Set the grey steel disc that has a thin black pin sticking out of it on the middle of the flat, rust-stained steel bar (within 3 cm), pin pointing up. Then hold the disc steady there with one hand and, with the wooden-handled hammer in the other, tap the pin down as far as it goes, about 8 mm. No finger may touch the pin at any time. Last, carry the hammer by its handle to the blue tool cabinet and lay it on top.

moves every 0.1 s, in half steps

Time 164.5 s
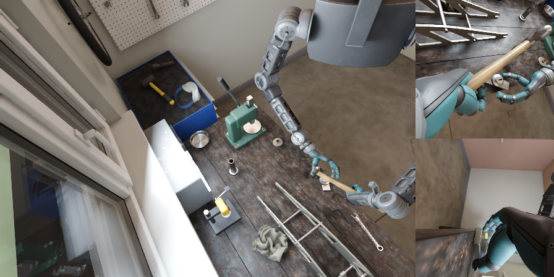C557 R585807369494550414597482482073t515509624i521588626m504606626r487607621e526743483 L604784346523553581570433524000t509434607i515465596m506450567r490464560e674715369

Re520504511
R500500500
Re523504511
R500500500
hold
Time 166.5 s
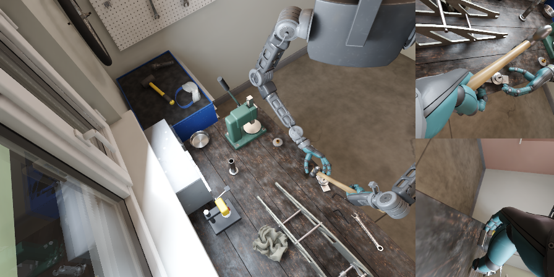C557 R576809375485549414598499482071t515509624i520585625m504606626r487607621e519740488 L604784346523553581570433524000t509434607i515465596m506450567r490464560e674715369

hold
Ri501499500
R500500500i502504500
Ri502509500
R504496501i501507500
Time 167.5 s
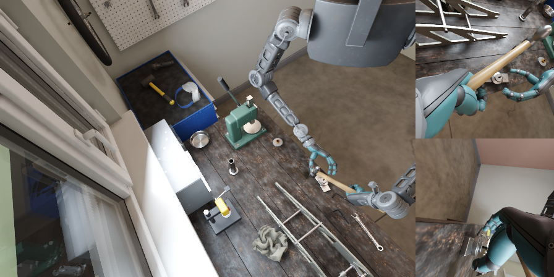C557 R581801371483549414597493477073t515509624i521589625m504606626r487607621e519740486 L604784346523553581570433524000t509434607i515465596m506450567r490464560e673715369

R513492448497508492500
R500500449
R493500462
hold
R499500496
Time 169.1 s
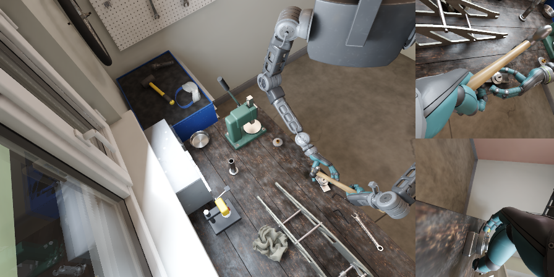C557 R581806362483549414596490475073t515509624i521588625m504606626r487607621e529743481 L604784346523553581570433524000t509434607i515465596m506450567r490464560e674715369

Rt502513500i500488500
Rt502517501i500489501
Rt502514500i500490500
Rt501507500i500490500
Rt501508499i500489499
Rt502510499
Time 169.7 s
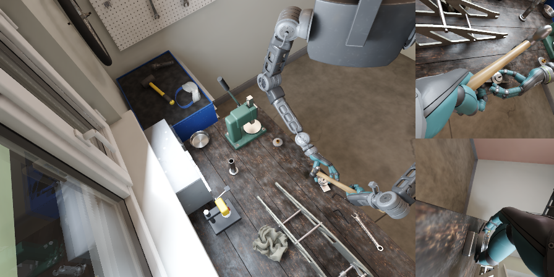C557 R581805362483549414596490475056t517521625i522578626m504606626r487607621e529743481 L604784346523553581570433524000t509434607i515465596m506450567r490464560e674715369

Rt502511498i500491499
hold
hold
R500504500
R500506500
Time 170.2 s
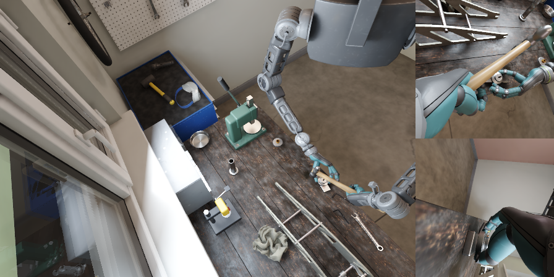C557 R581806362483548414596490475055t517522625i522578626m504606626r487607621e529743481 L604784346523553581570433524000t509434607i515465596m506450567r490464560e674715369

R500508500
R500508500
R501508501
hold
hold
hold
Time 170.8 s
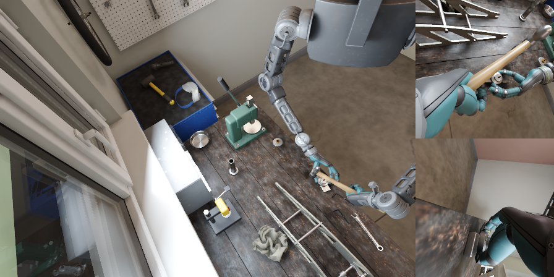C557 R581806361483548414596490475055t515522625i522578626m504606626r487607621e531744481 L604784346523553581570433524000t509434607i515465596m506450567r490464560e674715369

L564474487506506514500
L613430477511512528500
L566324481521518564500r500497499
L473262499528518585500r501496499e541472493
L479428499509506528500r501496500
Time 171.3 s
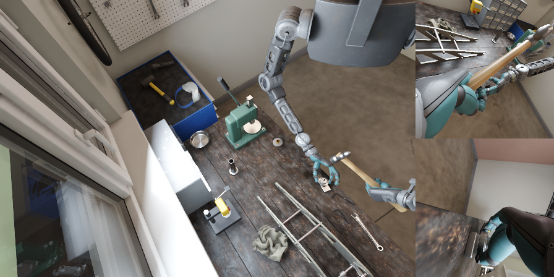C557 R581806361483548414596490475055t515522625i522578626m504606626r487607621e530744481 L613754344514550585591460509000t509434607i515465596m506450567r490463561e688710369

R499504501 L551676497484486445500r501497498
L578828521469468398500r501498496
L554806537464466408500r500499494e442556527
L511574511489494480500
L476322473519522555500
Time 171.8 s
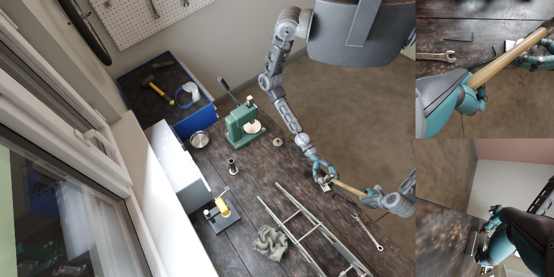C557 R581806362482548414596491475055t515523625i522578626m504606626r487607621e531744481 L622801347526553581559425530000t509434607i515465596m506449567r491462561e680717372

L441176466533532600500r498500496e555444473
L422190490534526605500r497499495e527462479
L480420503511508531500
L551676500483486446500r498499494
L576828520467468400500r500499494
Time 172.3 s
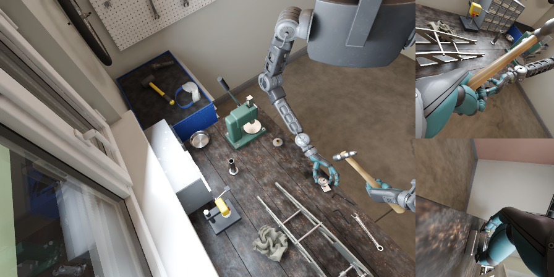C557 R581806361482548414596491475055t516523625i522578626m504606626r487607621e530744481 L617768343518551584584448514000t509434607i515465596m505449567r488464560e687711369

L554806534463466407500i496504491r502498494e442556527
L511574511489492477500e489510503
L474320475519522555500r502497499e541460479
L441176466534532602500e554444474
L422188490533528606500r501496501
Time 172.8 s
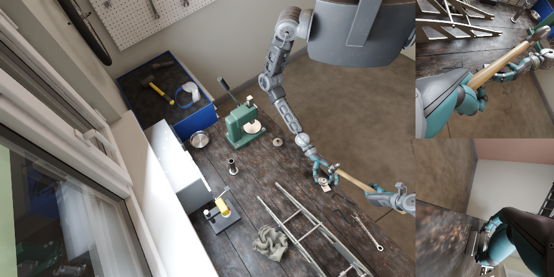C557 R581806361483548414596490475055t516523625i522578626m504606626r487607621e530744481 L617769343519551584582445515000t509434607i515465596m506450567r491464561e687711369

L480422503510508530500r500496499
L551676500484486445500r500497498
L576828520467468400500r499499495e463548523
L555804535462466408500e445556524
L513574510487492479500r498501495e490514504
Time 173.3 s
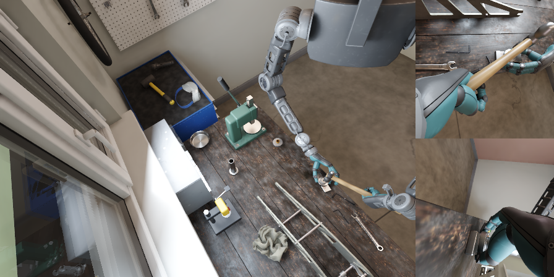C557 R581806362482548414596491475055t516523625i522578626m504606626r487607621e531744481 L623801346527554580558425531000t509434607i515466596m506449567r490462561e681717372

L477346475518520547500r498500494e531466480
L457320460518522552500r498499493e514462472
L435426480507508524500r499499494
L409520500500496497500r501499494
L393534497497492489500r502498494
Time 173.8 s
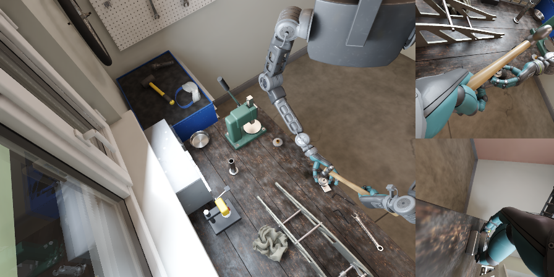C557 R581807362482548414596491475055t516523625i522578626m504606626r487607621e531744481 L611781342523552582574436520000t509434607i515465596m505450567r489464560e677713368

L424520495
L470508499
hold
L501498499
hold
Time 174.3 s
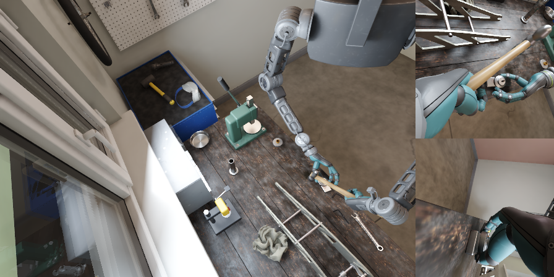C557 R581806362482548414596491475054t516523625i522578626m504606626r487607621e531744481 L601784342524552582570433523000t509434607i515465596m506450567r490464560e666714367

Rt502506499i500494499
R500500500
hold
R500498500i500494500
hold
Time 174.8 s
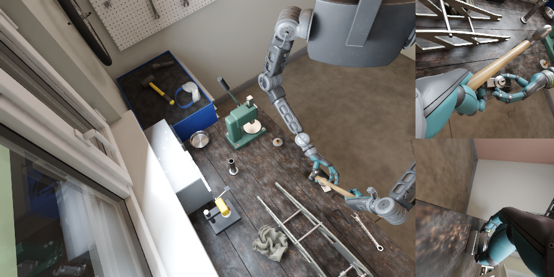C557 R581806362482549414596491475055t516523625i522579626m504606626r487607621e530744481 L601784342523552582570433523000t509434607i515465596m506450567r490464560e666714367

hold
hold
L575474504503506514500
L632428510509512531500
L585322511520516565500r500497499e634472512
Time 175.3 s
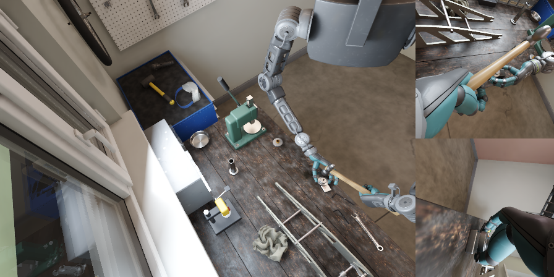C557 R581806362483549414596490475055t516522625i522579627m504606626r487607621e530743481 L618775343521552583579441517000t509434607i515465596m506450567r490464560e681713369

L479260510527518586500r499497499
L479426499509506528500r499496500
L551678497484486445500r500497498
L579828520467468400500r500498496e465546521
L554804534462466408500r501499494
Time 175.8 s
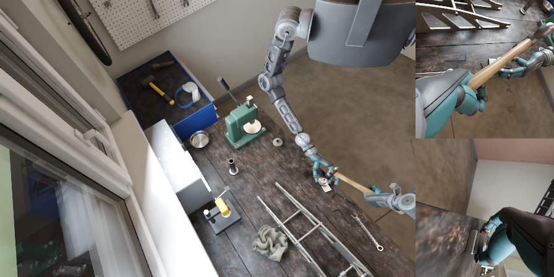C557 R581806362483549414596490475055t517522625i522579627m504606626r487607621e530744481 L622794346525554580565429527000t509434607i515466596m505449567r490462561e685714371

L511572508487492479500
L474322475520522557500
L439174465534532602500r500500496e554442472
L422188487533526606500r499499495
L482420501510508530500r498499495
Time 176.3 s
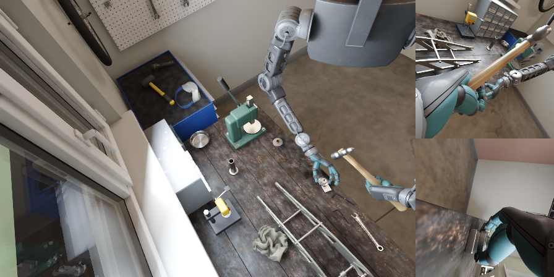C557 R581806361483549414596491475055t517522625i522579627m504606626r487607621e530744481 L611750344511550586594466508000t509434607i515465596m506450567r490463560e689710369

L551676500484488445500
L575826518467468400500r499499494e465546521
L554804534463466410500r500498495
L514574508487492479500
L477344475516520547500r501497499
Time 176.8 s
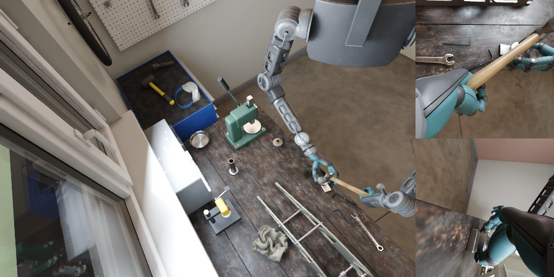C557 R581806363482549414596491475055t517522625i522579627m504606626r487607621e530744481 L622796347525554580564429528000t509434607i515466596m505450567r489464559e682718373

L457318458517522551500r502496499
L435426478509508523500r502496499
L408520502503496497500r502497497
L394534499497494492500r501498496
L425520493496496493500r499499494
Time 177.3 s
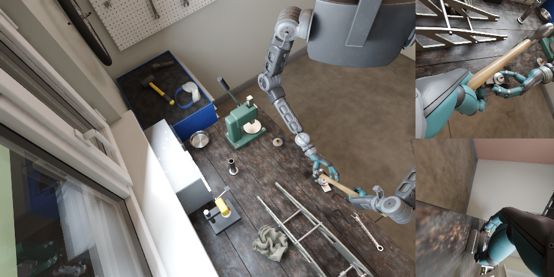C557 R581806362482549414596491475055t517523625i522579627m504606626r487607621e530744481 L602784342523553582572434522000t509434607i515466596m506450567r492462561e671715368

L470506496
L501500499500498503500e503494494
Le507494496
hold
Rt500499500i500502500
hold
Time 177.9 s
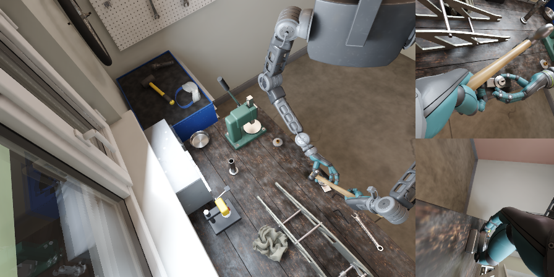C557 R581806362482549414596491475056t517522625i522580627m504606626r487607621e530744481 L601784342523553582571433523000t509434607i515466596m506450567r491463560e668714367

hold
hold
Ri500499500
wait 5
R501500504i500499500
R501500507i500498500
R501500507i500499500
hold
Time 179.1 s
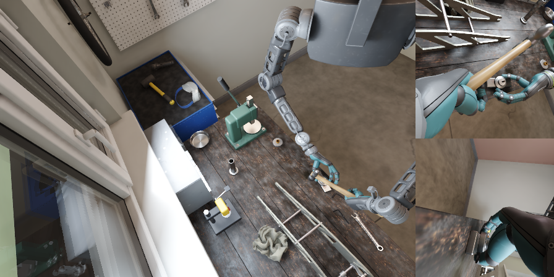C557 R581806363482549414596491475057t517521625i522580627m504606626r487607621e530744482 L601784342523553582571433523000t509434607i515466596m506450567r491463560e668714367

hold
hold
Ri500504500
Ri500507500
Ri500505500
Ri500501500
Ri500497500
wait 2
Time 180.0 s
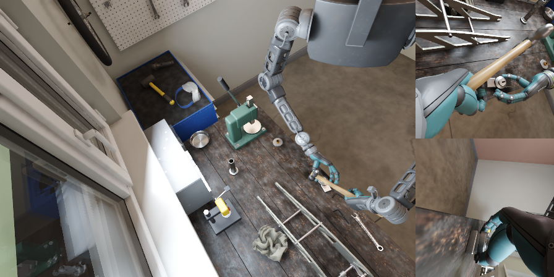C557 R581806363482549414596491475058t517521625i522583627m504606626r487607621e530744482 L601784342523553582571433523000t509434607i515466596m506450567r491463560e668714367

hold
hold
L571474508504506513500
L622430517511514525500
R506500500 L569328524524518558500r499499498
L463268523533518581500r498498497e544480498
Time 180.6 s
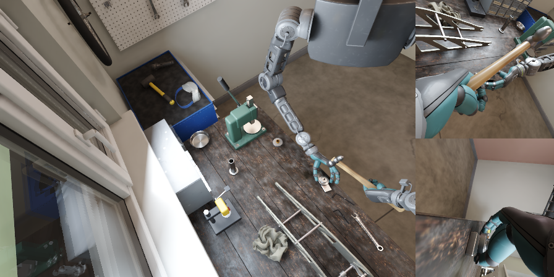C557 R582806363483549414596490475060t516520625i522583627m504606626r487607621e530744482 L613762346517550585587452510000t509434607i515466596m506450567r490463561e686712370

L475428503510506527500e507492496
Ri499500499 L561672487480486446500r498498495e492514506
Ri499500499 L600822504463466401500r500499494e477542523
Ri499501499 L574800522459464411500r501499493
L516572507487492482500
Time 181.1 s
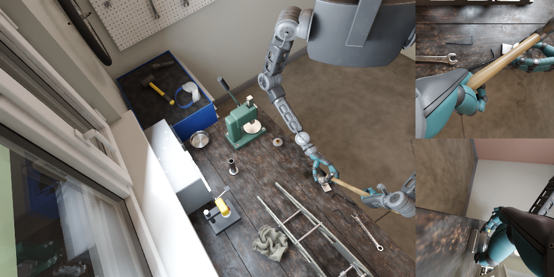C557 R581806363482549414596491475059t517521625i521583626m504606626r487607621e530744482 L624805347528555579555423534000t509434607i515466595m506449567r490463560e682717372

L463324483521522555500
L419180479537534599500r501497498e538448470
L402194502540530602500r501496500e510466476
L475422506513510530500r501496501
L561672493482486448500r500496500
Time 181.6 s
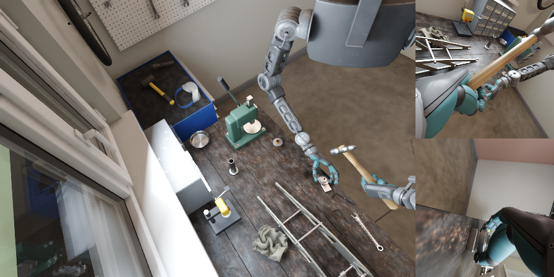C557 R581806363482548414596491475059t517521625i521584626m504606626r487607621e530744482 L612760345517550585588454509000t509434607i515466595m506449567r491462562e687710368

L599820505463466401500r499498497
L575800521460464410500r498499495e455550528
L516574507486492480500r499501495e493510504
L463324480520522554500r499501494e534462480
L418180480537534599500r500500494e541450473
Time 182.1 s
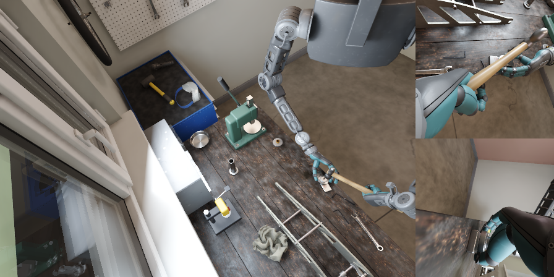C557 R582806363483549414596490475059t517521625i521584626m504606626r487607621e530744482 L619779345523552582575437519000t509434607i515465596m506450567r490464560e685714371

L402194504538528603500r500499494e511470480
L476422507513508530500r501499494e504494496
L562672491482486448500
L598820501463466401500
L574800520459464411500r500497499
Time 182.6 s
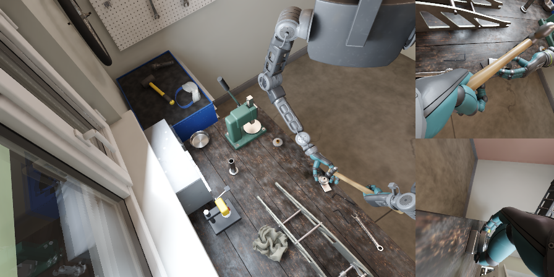C557 R582806363483549414596490475059t517521625i521584626m504606626r487607621e530744482 L622794346526553581563428527000t509434607i515466595m506450567r490465559e685714371

L516574507487492479500r500496500e493510507
L467346482518522547500r500496501e527464479
L446320466518524552500r500497499
L431426482507508524500r500498497
L409518500501496496500r500499494
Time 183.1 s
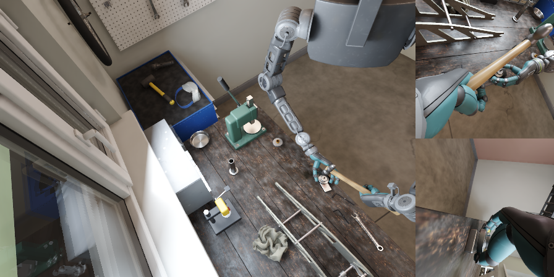C557 R582806363482549414596490475059t517521625i521584626m504606626r487607621e530744482 L613780344524553582574436520000t509434607i515466596m506450567r490462562e682713369

L397532496497492492500r500501495
L426520492497494494500r499500494
L472508497r499499493
Lr499499493
hold
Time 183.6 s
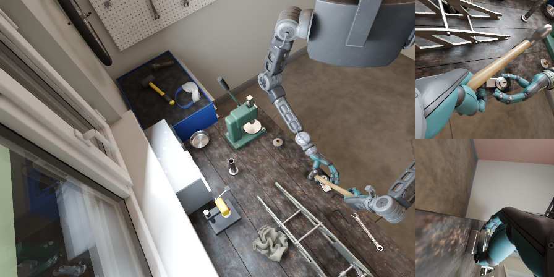C557 R582806363483549414596490475059t517521625i521584626m504606626r487607621e530744482 L601785343524552582569432523000t509434607i515466596m506450567r490463560e667714367

L513494501500502506500
L586480515503508511500
L650442531507516521500
L598334544523530554500e639466517
L497264542530536575500e566462496
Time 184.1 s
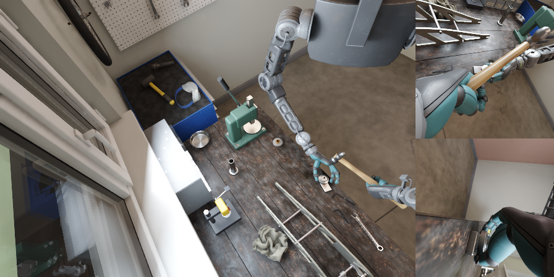C557 R582806363483549414596490475060t516520625i521584626m504606626r487607621e530744482 L619763350524551583586449506000t509434607i515466596m505450567r489464560e690712371

Rt500501500 L482426504510512527500r501498499
L541676476482474451500r501497498
L562826486464446414500r502497498
L537800503456448425500e445560527
L506572503487488484500r501498496
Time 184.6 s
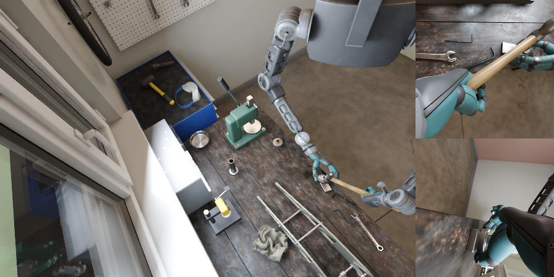C557 R581806363482549414596491475059t516521625i521584626m504606626r487607621e530744482 L624806349525557578555425536000t509434607i515466595m506449567r491462562e684718374

L483324494523532545500r500499494
L456180502538552586500
L438190523538548592500r497499496e531454477
L483420511514514528500
L541676479483474452500r497498496
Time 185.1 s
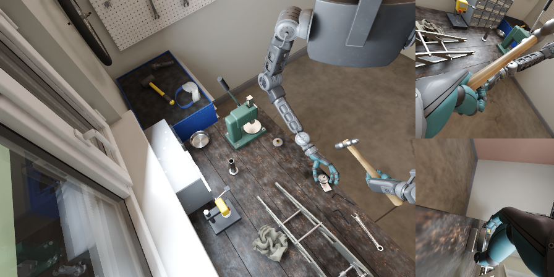C557 R581806362482548414596490475059t516521625i521584626m504606626r487607621e530744482 L618762349524551582587450506000t509434607i515466595m506449567r489463560e692709370

L559824483462446414500
L537800503456448425500r499498495e445560527
L506572503487488484500i496504491r501498495
L483326494524532547500r502499498
L456180502538554586500r503497497e555440473
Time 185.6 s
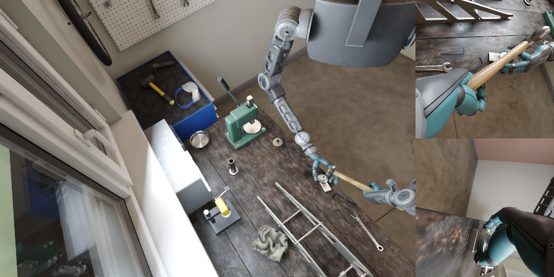C557 R582806363483549414596490475059t516521625i521584626m504606626r487607621e530744482 L622781348526552581574436518000t509434607i515466596m506450567r490464560e688715373

L439190524538548592500e531456477
L484420510513514527500r502497497e507488493
L541678479483474452500r501498496
L559824483462446414500r500499495
L537800503456448425500
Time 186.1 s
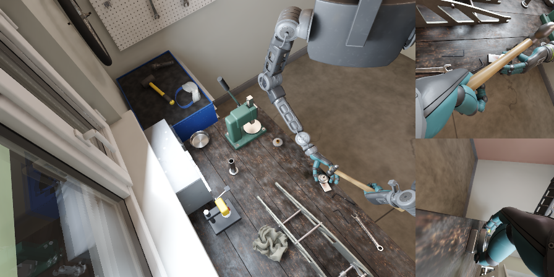C557 R581806363482549414596490475059t516521625i521584626m504606626r487607621e530744482 L624796348525555580563428529000t509434607i515466595m506449567r492463560e688714372

L506572503486488483500r497499497e490512507
L484348490521528538500r497498496e530460479
L467322479521530544500r497499495
L439424490509510523500
L407512503501494501500r499499495
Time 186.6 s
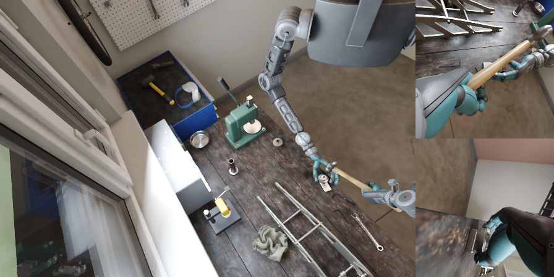C557 R582806363482549414596491475059t516521625i521584626m504606626r487607621e530744482 L616782347525553581573435520000t509434607i515466595m506450567r489464560e686713370

L393524497497490497500r501498495
L424514492
L470504496
L500500500500498503500
hold
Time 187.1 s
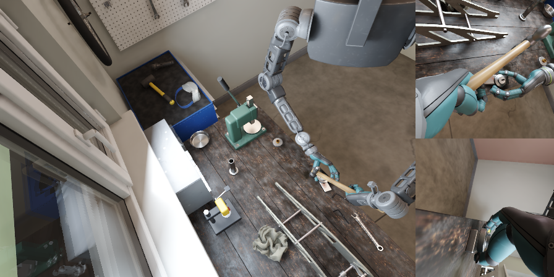C557 R582806363483549414596490475059t516521625i521584626m504606626r487607621e530744482 L603785346523554581570433524000t509434607i515466595m506450567r490464560e673715369

hold
Rt500495500i500503500
hold
hold
hold
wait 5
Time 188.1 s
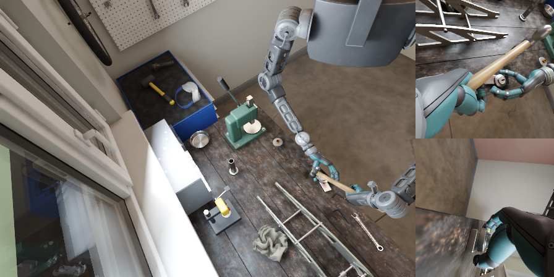C557 R581806363482549414596491475065t516516625i521587626m504606626r487607621e530744482 L603785346523554581570433524000t509434607i515466595m506450567r490464560e673715369

R501488504
R504476510
R504470513
R504476513
R504486507
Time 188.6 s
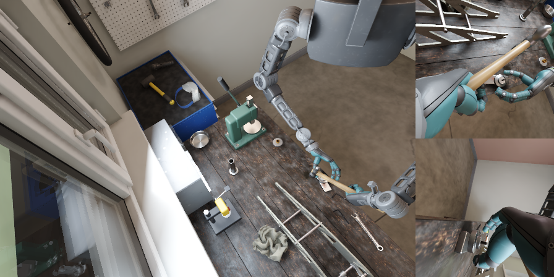C557 R582801366482549414596491475065t516516625i521587626m504606626r487607621e524742483 L603785346523554581570433524000t509434607i515466595m506450567r490464560e673715369

hold
hold
R499500499
R499502501
R501508513
R507516524
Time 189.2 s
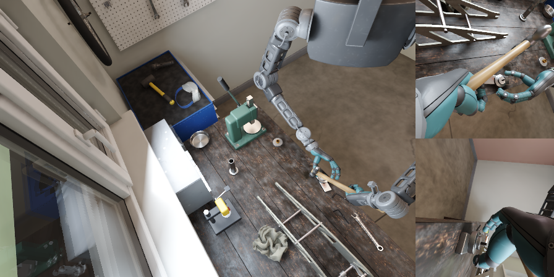C557 R583802367482549414596490475065t516516625i521587626m504606626r487607621e525742484 L603785346523554581570433524000t509434607i515466595m506450567r490464560e673715369

R511524531
R509528528
R504518516
R500508506
Rt503499500
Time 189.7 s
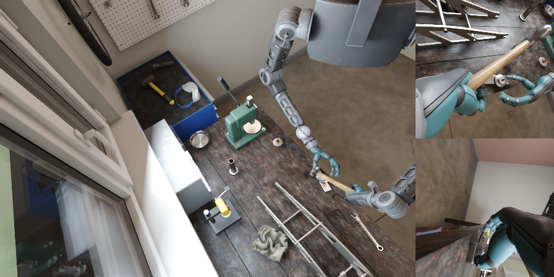C557 R584806372482548414596491475065t514516625i521587626m504606626r487607621e533743491 L603785346523554581570433524000t509434607i515466595m506450567r490464560e673715369

hold
R500502500t502493500i500493500
Rt503502500i500488500
Rt504510500i500488500
hold
hold
